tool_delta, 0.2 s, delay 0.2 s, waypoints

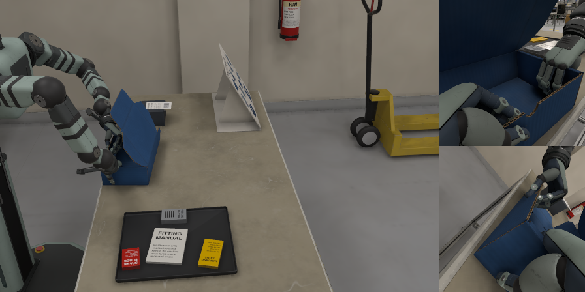R -394 956 1400, 1 99 11, 3 -11 99, 4, tips 13 35 103, 20 51 105, 3 52 104, -10 53 102. L -429 917 1547, -22 68 -70, -95 1 31, 0, tips 13 -33 104, 19 -45 105, 5 -43 106, -10 -39 102. Base. Camera 975, -1 50 86, 100 1 0

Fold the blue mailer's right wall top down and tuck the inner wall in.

R517497507502502499496t504527484i497484493m500492496r500496499 L503515503500500500501t498467480i497517492m500510495r502508496 B500500500
